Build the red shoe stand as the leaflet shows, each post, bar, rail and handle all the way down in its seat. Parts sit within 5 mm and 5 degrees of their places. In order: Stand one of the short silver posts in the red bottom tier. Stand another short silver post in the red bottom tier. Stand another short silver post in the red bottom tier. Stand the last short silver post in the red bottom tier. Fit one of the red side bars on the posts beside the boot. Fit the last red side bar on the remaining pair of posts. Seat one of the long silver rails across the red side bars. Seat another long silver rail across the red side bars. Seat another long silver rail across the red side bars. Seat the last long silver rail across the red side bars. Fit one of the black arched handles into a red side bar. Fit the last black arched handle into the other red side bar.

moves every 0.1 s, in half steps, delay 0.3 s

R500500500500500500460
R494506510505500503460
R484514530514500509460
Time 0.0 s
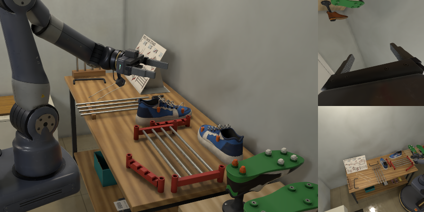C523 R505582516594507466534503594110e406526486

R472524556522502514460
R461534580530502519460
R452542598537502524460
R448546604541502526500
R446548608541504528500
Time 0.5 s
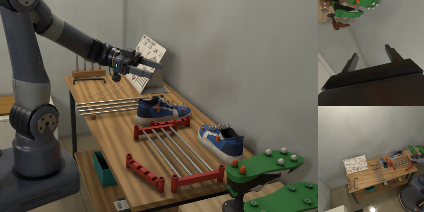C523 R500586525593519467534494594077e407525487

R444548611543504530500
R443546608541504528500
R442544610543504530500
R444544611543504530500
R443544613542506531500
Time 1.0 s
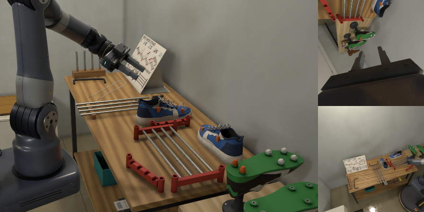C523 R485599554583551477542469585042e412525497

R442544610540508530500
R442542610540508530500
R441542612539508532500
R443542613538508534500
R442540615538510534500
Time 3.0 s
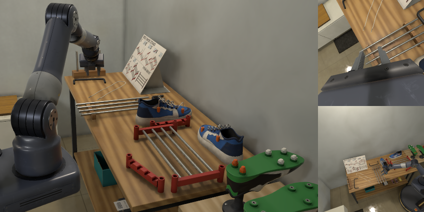C523 R423638667493581559599499512042e419553556

hold
hold
hold
R500498496
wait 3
B501502500
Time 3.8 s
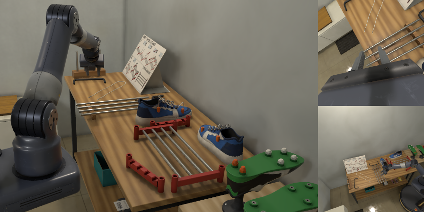C523 R423638668493580559599500512042e419554557

B503508500
R499498497 B505516500
B507524500
B510532499
B513539499
B515546499
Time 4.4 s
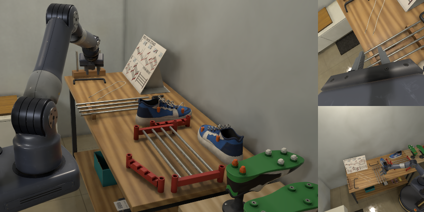C523 R422638672493580559599500512042e418554560

B517552500
B518556500
B519560499
B520563499
B521565499
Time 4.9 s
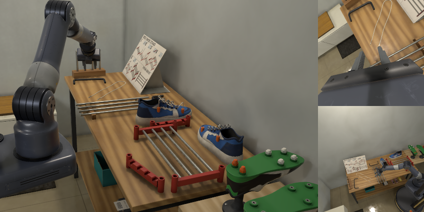C523 R414638696493580559599500512042e410553582

B522567499
B522568499
B522566499
B521565499
B520563499
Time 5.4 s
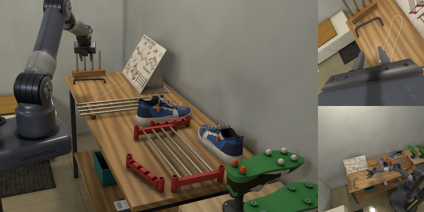C523 R403638731493580559599500511042e399553617

B519558500
B518553500
B516548499
B513543499
B511536500
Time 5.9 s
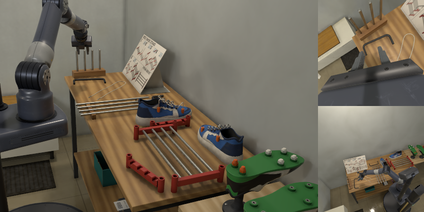C523 R392638765493580559599500511042e387553651

B509529500
B507521499
B505513499
hold
hold
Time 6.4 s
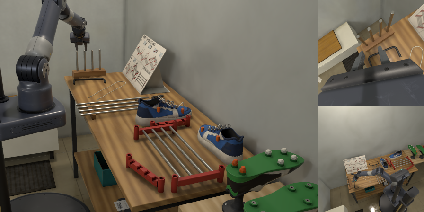C523 R385638785494580559599500511042e380553673

hold
hold
hold
R491498495
R484498492
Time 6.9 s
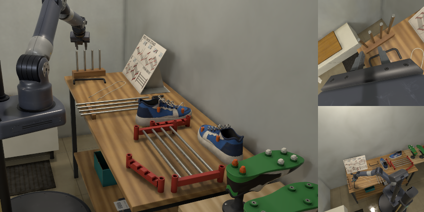C523 R385638786494580560599500511042e380553676

R479498492
R481498493500498500500
R489498495
hold
hold
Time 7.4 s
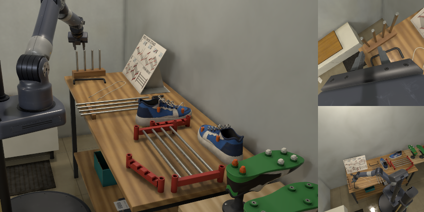C523 R382638786493580559599500511042e378553675

R490512513502500501500
R477526530
R470542545503498499500
R473552551
R483560551
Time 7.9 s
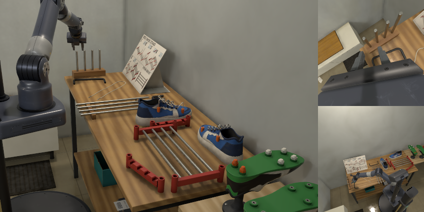C523 R379640788493580560599500512042e377553676

R491558546502500501500
R494550536
R496534526
R499516513
hold
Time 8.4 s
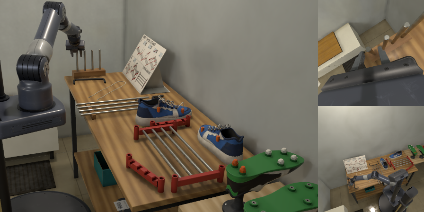C523 R374655801492579560599500512042e375569689

hold
hold
R499498497500500500460
R499498497500500500460
R499498497500500500461
hold
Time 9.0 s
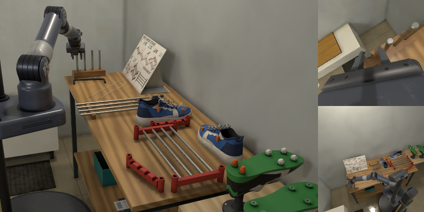C523 R374659804492579561599500512042e375575692

hold
hold
hold
hold
R499472497
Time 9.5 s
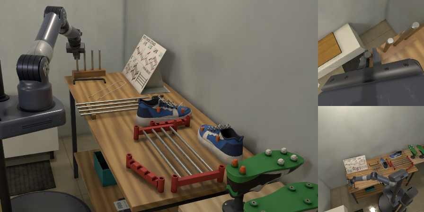C523 R374659804492579561599500512012e375575692

R500446496
R504426490
R511428479500504500500
R532448440500514500500
R553474399500524500500
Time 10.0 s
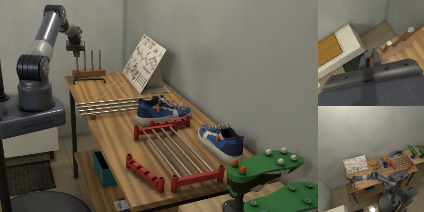C523 R374653804492579561599500512012e375572690

R564486377500528500500
R567488372500530500500
R567490372500530500500
R567490372500530500500
R567490372497530501500
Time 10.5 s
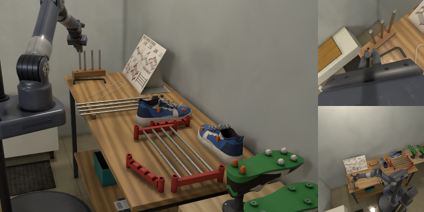C523 R384642785501579561600500497012e377553676

R568490370497530501500
R567490372498530499500
R568490370500530500500
R567490372500530500500
R570490372498530499500
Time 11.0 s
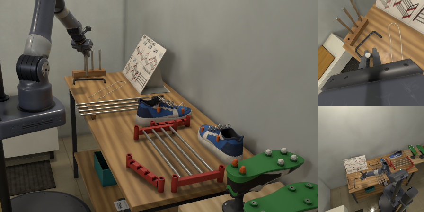C523 R402640751517579559595501470012e380537654

R571488370498530499500
R568488370500530500500
R568488370500530500500
R569488369498530499500
R569490369498532499500
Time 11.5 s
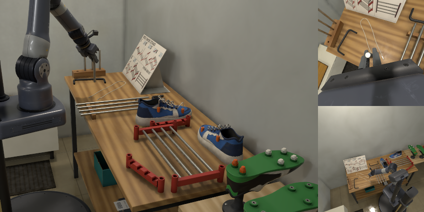C523 R420637716532579552584501446012e380528633

R569490369498532499500
R571490370497530501500
R571492370499530502500
R570494367500530500500
R570496364498530499500
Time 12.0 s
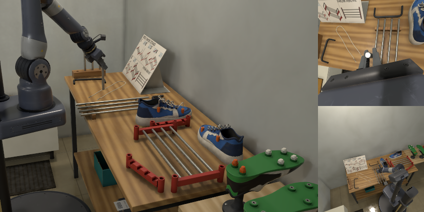C523 R438635682545579541566501425012e374525615

R572496364498532499500
R571500365498532499500
R569502366498530499500
R570504364498530499500
R570506364498530499500
